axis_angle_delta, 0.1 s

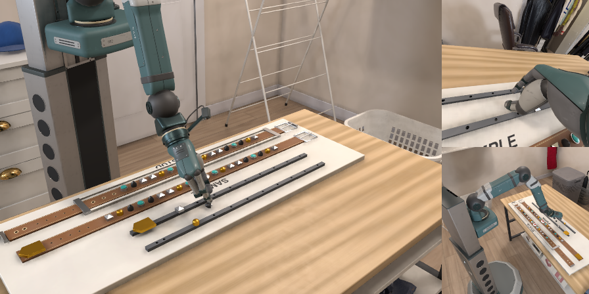R 650 -241 780, 38 24 -89, 57 -82 1, 11, tips 15 28 124, 15 65 125, 6 44 74. Base. Camera 1165 -978 1382, -48 74 -47, 84 55 0

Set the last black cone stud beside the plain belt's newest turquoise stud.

position: -0.1 0.0 -0.5; rotation: 0.42 -0.64 -0.64 3.9; gripper: 1.1; thumb: 0.0 0.1 0.0; index: 0.0 0.0 0.0; middle: 0.0 0.0 0.0
